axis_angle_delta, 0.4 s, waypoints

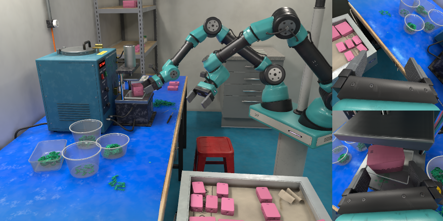R 747 -492 199, 90 -14 -42, -16 -99 0, 94. L 649 -61 234, 80 18 -57, 22 -98 0, 94. Camera 1346 1050 710, -40 -84 -37, -90 44 -2

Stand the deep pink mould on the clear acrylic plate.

right position: -8.8 1.3 3.1
left position: 0.0 0.0 0.0
